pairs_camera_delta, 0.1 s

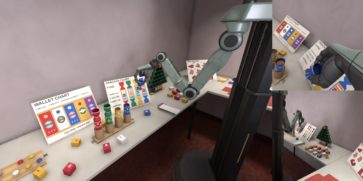R 34 -73 1170, -17 93 33, -88 -29 37, 37, tips 20 26 148, 30 82 150, 8 83 149, -14 51 68. Base. Camera 727, -2 -91 -42

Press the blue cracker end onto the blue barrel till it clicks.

position x=-34 y=+10 z=-41 rotation rx=-1.6 ry=-2.6 rz=-3.1 grip=-15 thumb thumb_x=+4 thumb_y=+27 thumb_z=-7 index index_x=-2 index_y=-15 index_z=-4 middle middle_x=+0 middle_y=-11 middle_z=-4 ring ring_x=+0 ring_y=-1 ring_z=+0 | base forward=+0 left=+0 turn_left=+0.0
